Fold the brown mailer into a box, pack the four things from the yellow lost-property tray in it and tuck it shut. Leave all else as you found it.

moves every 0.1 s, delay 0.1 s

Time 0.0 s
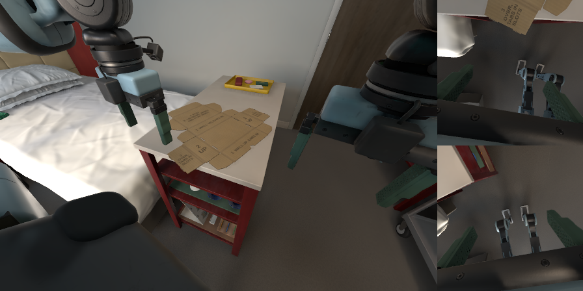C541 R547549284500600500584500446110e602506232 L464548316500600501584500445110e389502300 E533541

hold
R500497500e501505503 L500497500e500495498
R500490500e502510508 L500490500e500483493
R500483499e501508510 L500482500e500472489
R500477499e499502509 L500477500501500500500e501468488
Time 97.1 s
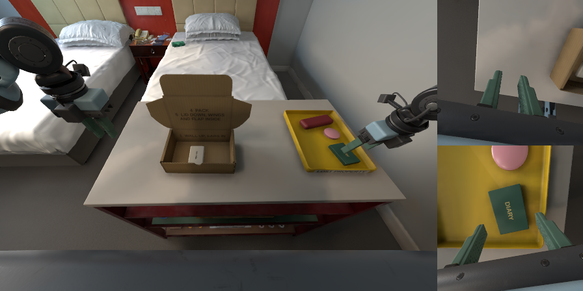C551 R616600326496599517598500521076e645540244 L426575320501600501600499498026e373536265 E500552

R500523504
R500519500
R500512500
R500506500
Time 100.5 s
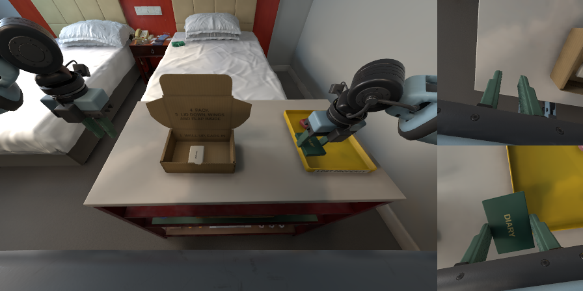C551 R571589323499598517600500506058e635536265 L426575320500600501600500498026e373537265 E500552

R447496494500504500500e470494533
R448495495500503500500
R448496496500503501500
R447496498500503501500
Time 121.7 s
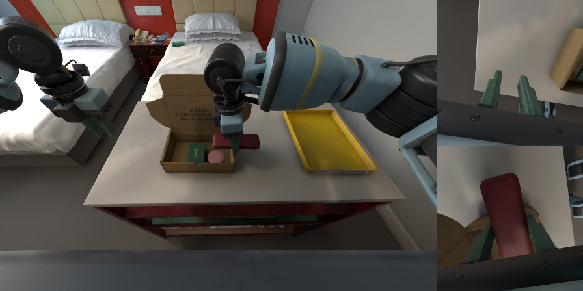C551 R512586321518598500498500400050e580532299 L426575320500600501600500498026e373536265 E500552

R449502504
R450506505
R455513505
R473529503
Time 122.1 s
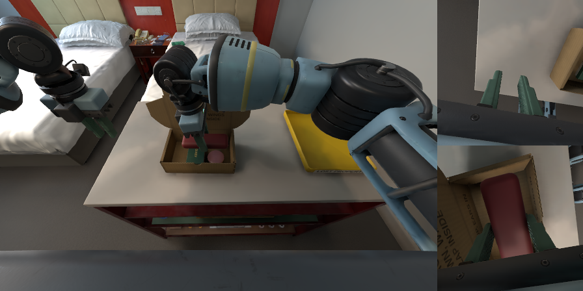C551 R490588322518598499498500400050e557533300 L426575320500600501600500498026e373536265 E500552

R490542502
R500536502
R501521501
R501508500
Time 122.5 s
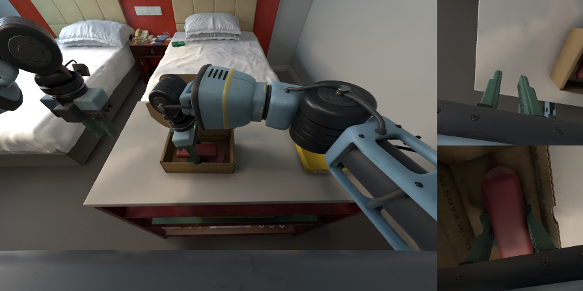C551 R485602323518598500499500400050e549541298 L426575320500600501600500498026e373536265 E500552

hold
hold
hold
R500501500500500500510
R500501500500500500509
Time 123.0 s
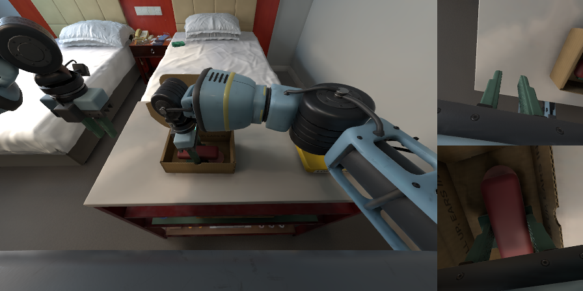C551 R485604323517598500499500400050e549542299 L426575320501600501600499498026e373536265 E500552

hold
hold
R500487500
R500464500
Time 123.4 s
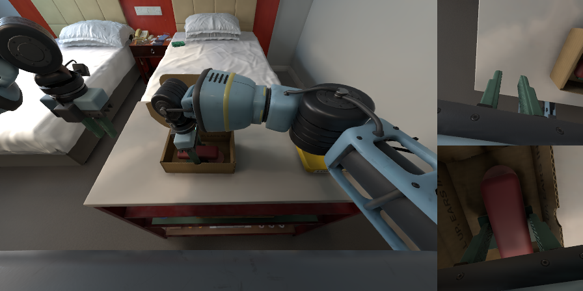C551 R485603323517598500499500400059e549542299 L426575320501600501600499498026e373536265 E500552

R505455498501495499500
R512466495501484498500
R518481494502475497500
R521491494503469497500
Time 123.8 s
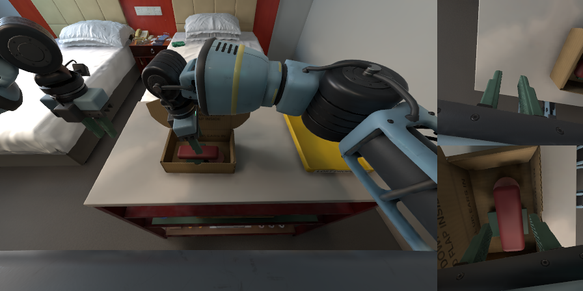C551 R489588322519598504515502401059e552534299 L426575320501600501600499498026e373536265 E500552

R523497493504465496500
R524500493504464496500
R524501496503464495500e532490499
R523503501503465496500
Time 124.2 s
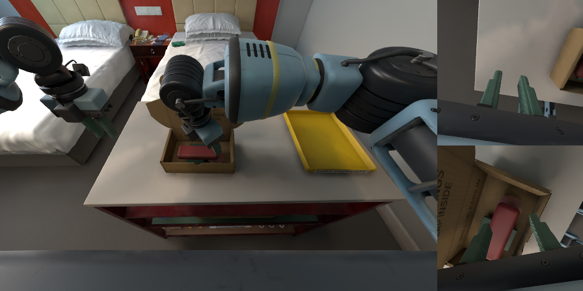C551 R499586319517596520563505423059e565530300 L426575320501600501600499498026e373536265 E500552

R522504506503465496500
R522506510503464496500
R521506512504464496500
R522507513504464496500
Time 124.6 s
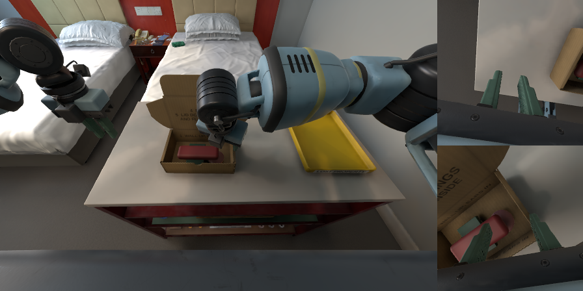C551 R509589322508594533594503467059e579528299 L426576320501600501600499498026e373537265 E500552

R516505510503473496500
R508503504501487498500
hold
R499500500
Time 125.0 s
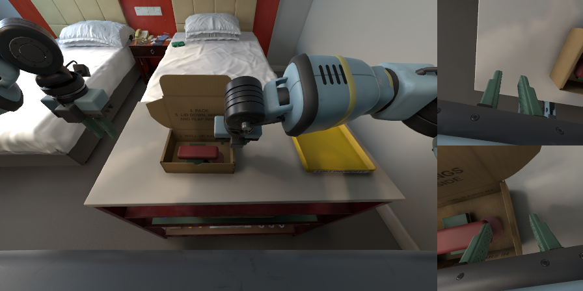C551 R514591325500593538600500499059e590529296 L426575320501600501600499498026e373537265 E500552

hold
R500502501503500500461
R499505503507500500500
R499511505510500500500
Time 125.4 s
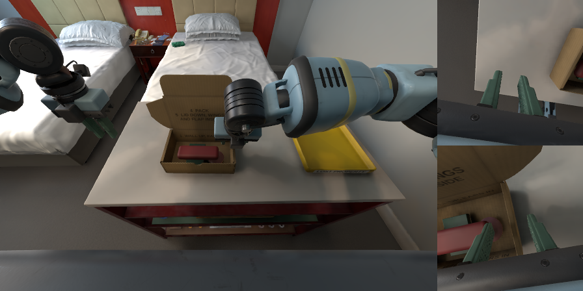C551 R514591325500592539600500499053e590530296 L426575320501600501600499498026e373537265 E500552

R500517505510500499500
R500521504509500499500
R500521505509500500500
R501520504507500500500
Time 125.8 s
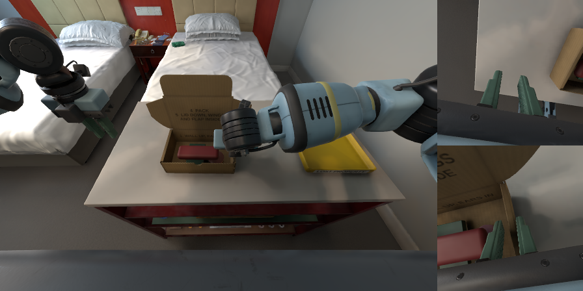C551 R514599328501585553600500499020e589533297 L426575320501600501600499498026e373537265 E500552

R501517501
R500515500501500500500
R500515500
R500511500
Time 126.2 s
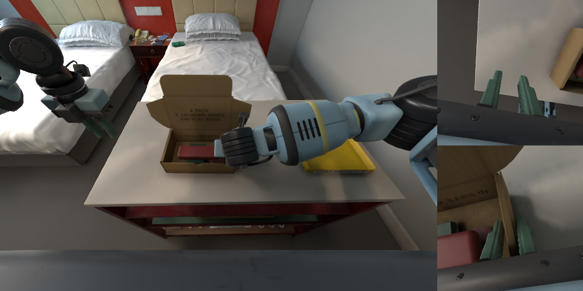C551 R514606328501582557600500499020e588538298 L426575320501600501600499498026e373537265 E500552

R500505500
hold
hold
R500502500500500500488
R500504500
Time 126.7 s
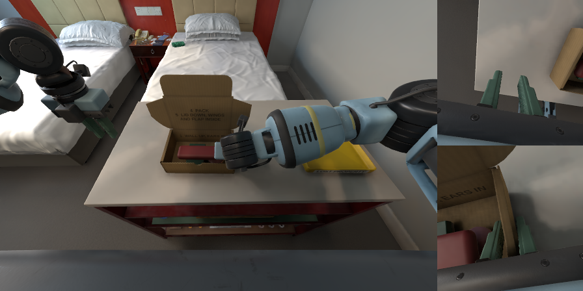C551 R514608328501582557600500499020e588540298 L426575320501600501600499498026e373537265 E500552

hold
hold
hold
hold
R500509500
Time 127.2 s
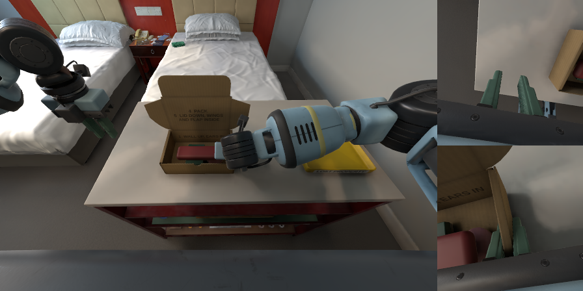C551 R514608328500582557600500499010e588540298 L426575320501600501600499498026e373537266 E500552

R500514500
R500519500500501499497
R501522500500501499506
Re493507502
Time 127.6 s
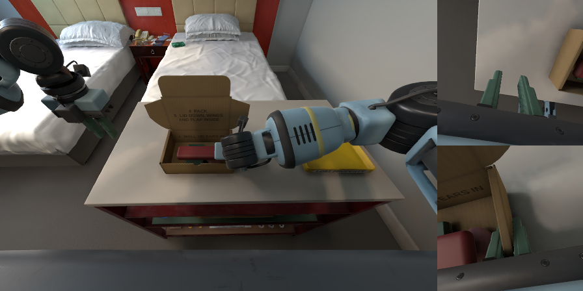C551 R514609329500582557600501500010e588541298 L426575320501600501600499498026e373537266 E500552

R501521501
hold
hold
hold
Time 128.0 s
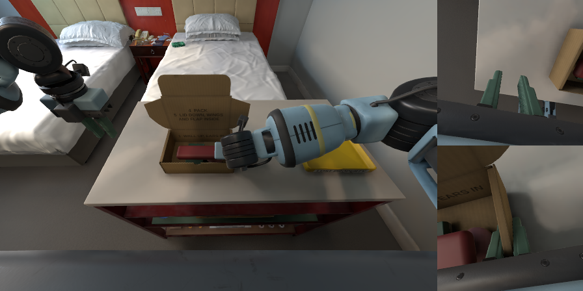C551 R514609329500582557600501500010e588539298 L426575320501600501600500498026e373537266 E500552

hold
hold
hold
R501510501502501499512
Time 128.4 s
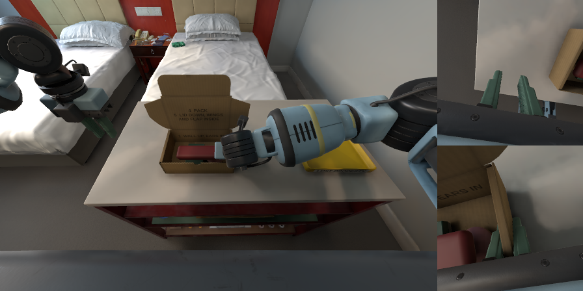C551 R514609328500583556600501499010e588539298 L426575320501600501600500498026e373537266 E500552

R501501501
R500495502
R500492502
R500494501
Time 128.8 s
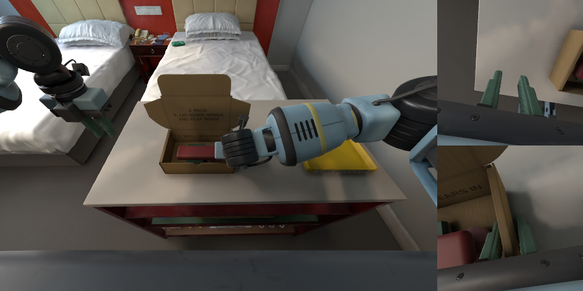C551 R514608328501583555600500499022e588538298 L426575320501600501600499498026e373536265 E500552

hold
hold
R500500500501500500500
hold
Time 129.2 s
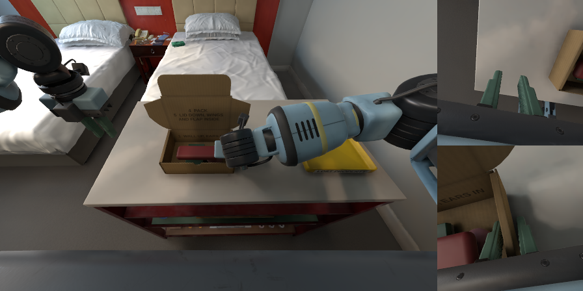C551 R514607328501582557600500499022e588538298 L426575320501600501600499498026e373536265 E500552

hold
R500487500489499500500 L500500500499500500510
R500471499479498500500
R501459495477499501500
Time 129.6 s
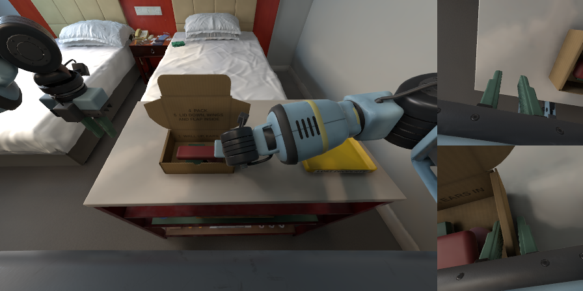C551 R514605328501585552600499499022e588536297 L426575320501600500600499498032e373536266 E500552

R504457489478502503500 L501499501499498499500
R507468488481510508500 L506491506495490495500
R512482490484518512500 L512482512489481489500
R516490492486522513500 L516479515486477487500
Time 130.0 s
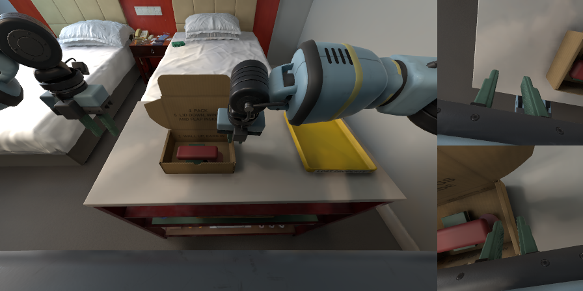C551 R516588325497597523600505493022e593528295 L428573321504600497600496505036e374536267 E500552

R518491494486523514500 L517478515486476486500
R517492500486522514500 L516478514487477487500
R516492506486522514500 L515477515487477486500
R514493509486522514500 L515478515487477486500e509495509
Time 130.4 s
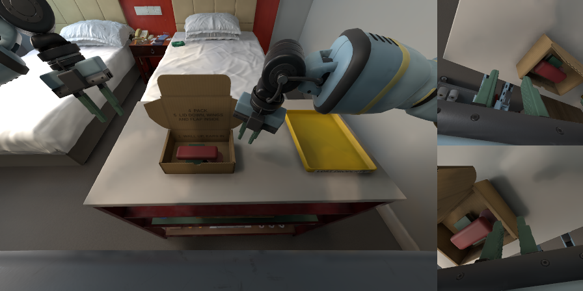C551 R523583322481598505589519458022e605532291 L434563327528594482589481541036e380535274 E500552

R512494512486523514500 L515479515486477487500
R512494514486523514500 L515478515486477487500
R512494516486522514500e515508490 L516479514487477486500
R512493518487522514500 L515482513487477486500
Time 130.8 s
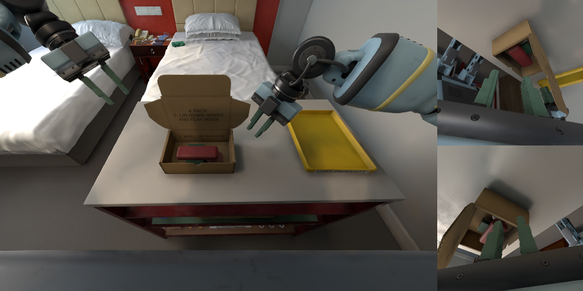C551 R528581327463593495567523429022e614537286 L440554333551583477568477570036e384534278 E500552

R513493518487522514500 L514486511486477486500
R513493518486522514500 L520487512487476486500
R513492519486522514500 L527490512487476486500
R513492519487523514500 L530494510486477486500e492508492
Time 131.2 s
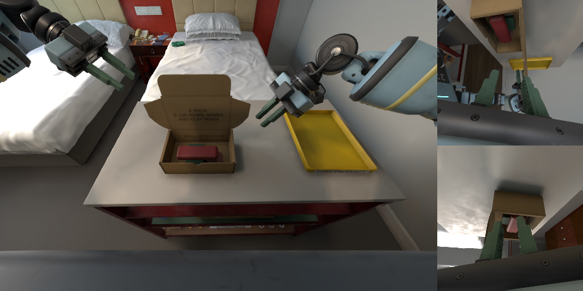C551 R535577335440579493530515406022e619541282 L449546339577563486530485594036e383536277 E500552

R512493517488521513500 L528498508487479487500
R507496510492513508500 L517500505493487492500
R502499504 L505501501497495497500
hold
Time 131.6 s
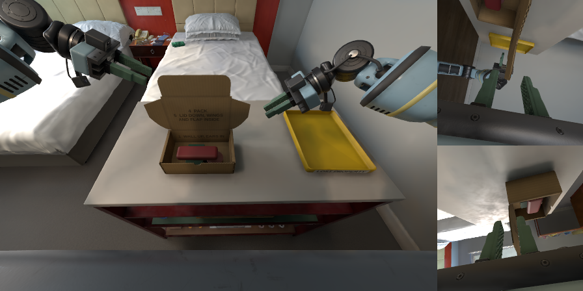C551 R539575343426567500501500400022e623544278 L460545342588547500500500600036e380540274 E500552

hold
hold
hold
R500501499
hold
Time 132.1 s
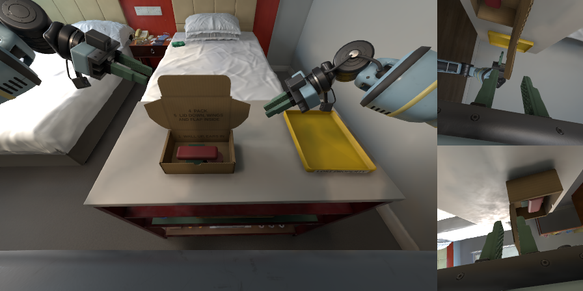C551 R539575343426567500500500400022e623544278 L460544342589546501499500600036e380540274 E500552

hold
hold
L513506501
L525511501
L530514500
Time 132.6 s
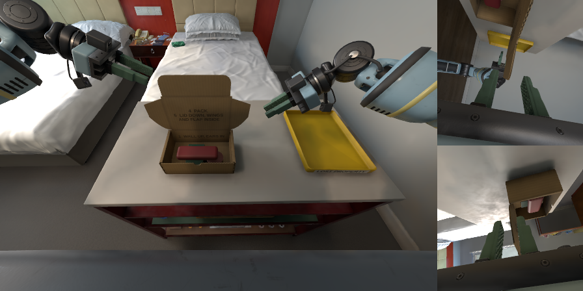C551 R539575342426567500500500400022e623544278 L462545343589546501499500600036e381541275 E500552

L527512500
L517507500
hold
hold
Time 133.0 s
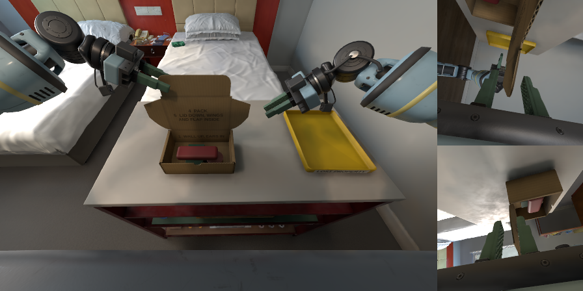C551 R539575342426567500500500400022e623544278 L473550343589546500499500600036e384543278 E500552

hold
R500501500500500500478 L500500500500500500464
hold
R500500500
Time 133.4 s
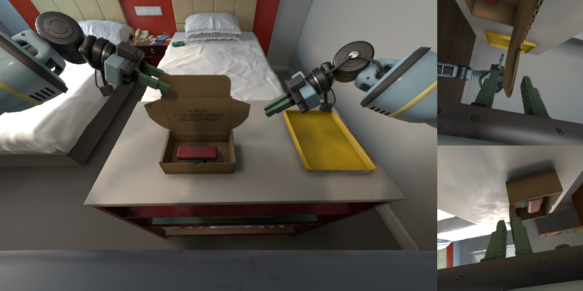C551 R539575342426567500500500400005e623544278 L473550343589546501499500600028e384543278 E500552

hold
hold
hold
L500500498503500500500
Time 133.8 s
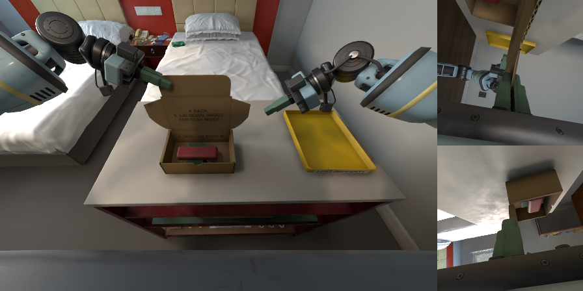C551 R539575342426567500500500400000e623544278 L473550342589546500499500600002e384543278 E500552

L500501488516500501500
L500502479530500501500e473504472
L499504477535500501500e473505469
R499500500 L499505481535500501500e477507470
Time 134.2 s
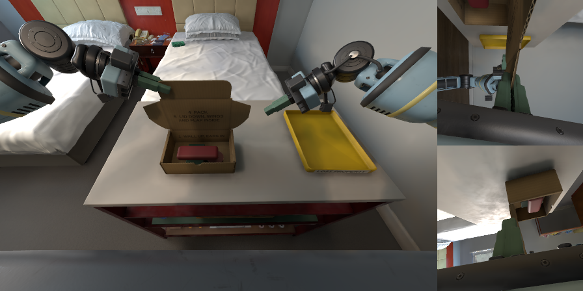C551 R539575342426567500500500400000e623544278 L473550336588544514499470595002e378544272 E500552

R496500502 L499507486534500501500e481510472
R493501503 L500507488534500501500e484510474
R491500503 L500508488533500501500e488511477
R490500503 L500509489534500501500e489512478
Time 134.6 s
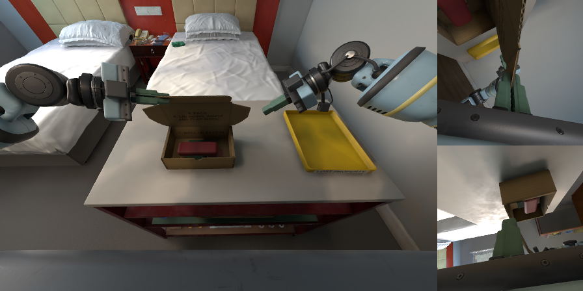C551 R537575343426567500500500400000e622545279 L473554330588532535499427569002e369548259 E500552

R490500503 L500510491534500501500e492514481
R491500503 L500511492534500501500
L500510494530501501500
R499500501 L501509495526501501500
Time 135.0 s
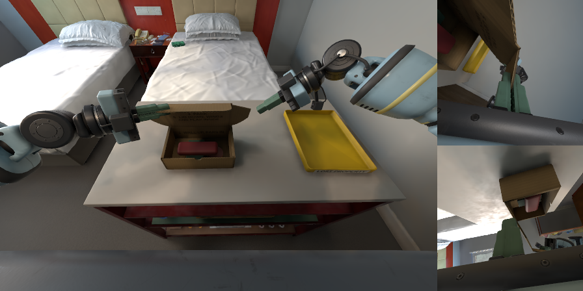C551 R533575344426567500500500400000e619544282 L473558326588511546499403525002e366554251 E500552

L501508497522500501500e506533490
R500500500 L501505498513500501500e505520494
Le502507498
hold
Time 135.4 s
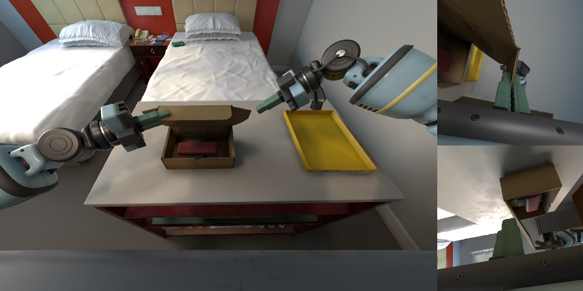C551 R533575345426567500500500400000e619544282 L473560325588500547500400501002e367567246 E500552

L500501500501500500500
hold
hold
L501496504490500500534
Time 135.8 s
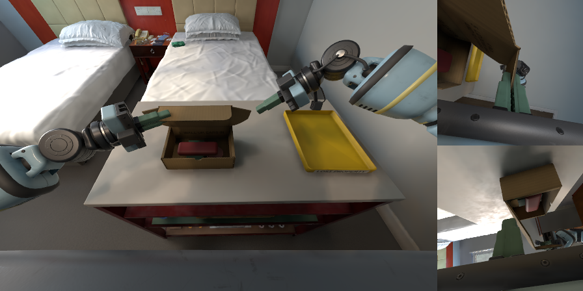C551 R533575344426567500500500400000e619544282 L473560325588500547499400500002e368568246 E500552

L500492507480500500500e495467514
L499490508477500500500e498473513
L499491508475500500500
L496488514466500499500
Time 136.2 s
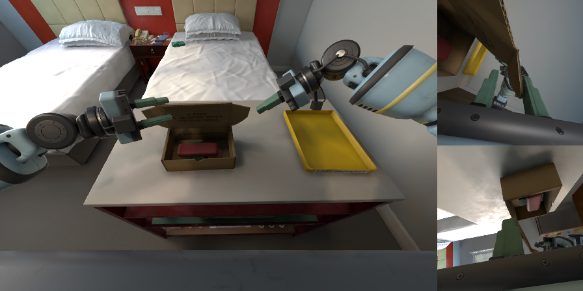C551 R533575344426567500500500400000e619544282 L473557327588513545500404528036e366558251 E500552

L492485521455499499500
L483484520458499499500
L474485514468500500500
L465493509476499502500
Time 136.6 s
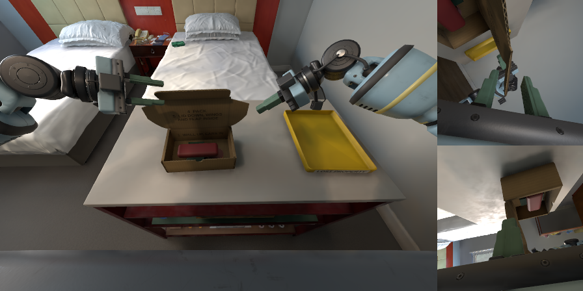C551 R533575344426567500500500400000e619544282 L469552334588534533499432573036e370550260 E500552

L460502507480498505500
L461512507481498507500e500491501
L464519508481498508500e503491506
L471527509480498508500e506496509
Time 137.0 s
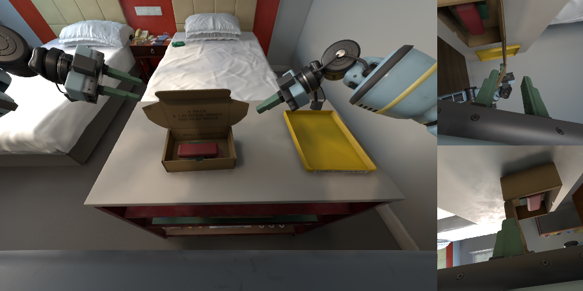C551 R533575344426567500500500400000e619544282 L451553339584551519501463593036e370546261 E500552

L479535509480498508500e510501514
L484539509481498508500e513503518
L486539509482498508500e514503518
L491525506488498505500
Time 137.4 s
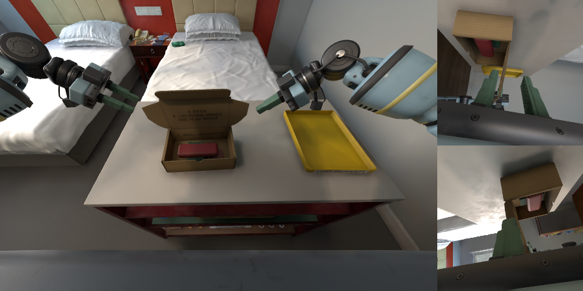C551 R533575344426567500500500400000e619544282 L441568343577564504501492600036e374545267 E500552

L497509502
hold
L500500500
L500500500500500500464
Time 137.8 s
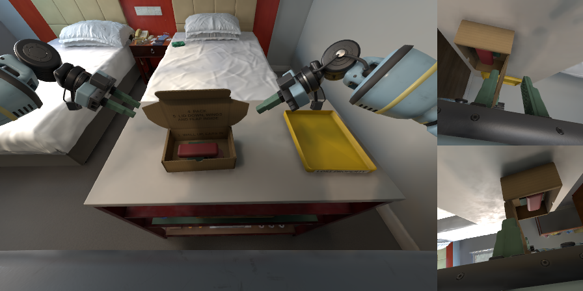C551 R533575344426567500500500400000e619544282 L440572344575566501499500600036e377546270 E500552

R498501501501499500500 L502501498501499500500
R495500502504498500500 L505500496504498501500
R493500502505498500500 L505500495505498501500
R493500501505497500500 L505500494505498500500
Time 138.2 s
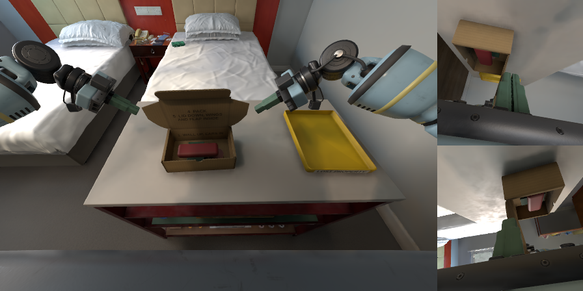C551 R532575345426567501502504400000e618544282 L441573343574567504497496600000e375546268 E500552

R494501502505497500500 L506500494505497500500
R493500502505498500500 L506500495505497500500
R491500501 L508500497
R490500501501499500500 L510500500501500500500
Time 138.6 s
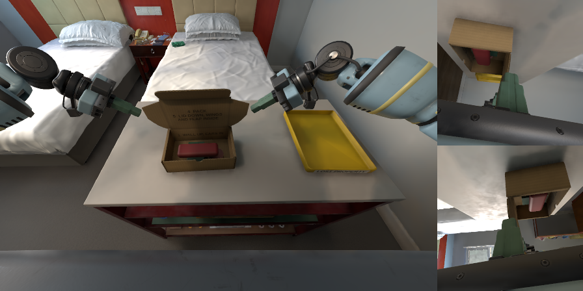C551 R529575346425567503506510401000e617545283 L443573341574567512494490599000e372546264 E500552

R493501498 L508500498
R497501492 L505501492
R496501485 L507501486
R494502482 L509501483500500499500
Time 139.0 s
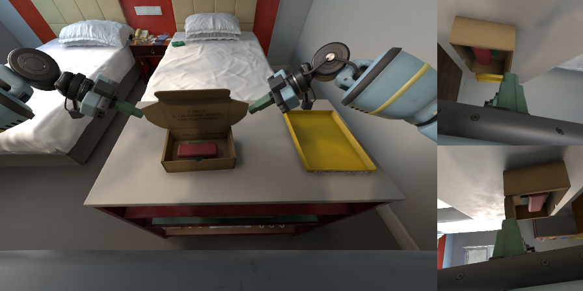C551 R527575344426567503506511401000e617545283 L446573338573567513493489599000e371546263 E500552

R489502480 L512502482
R486502480e504497497 L516502482
R483502481 L519502484
R481502483 L521502486
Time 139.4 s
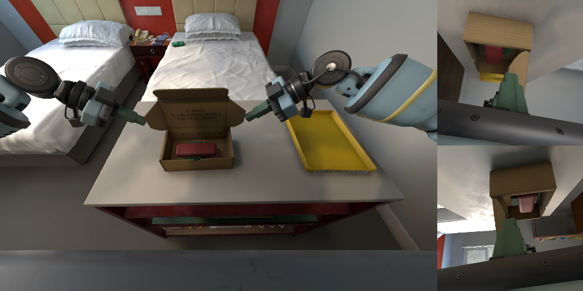C551 R523576336426567503506512401000e620545281 L451574331574566513493488599000e369546259 E500552

R479502487 L522501490
R479501491 L521501494
R493500498 L506500499
R513500504 L486500503
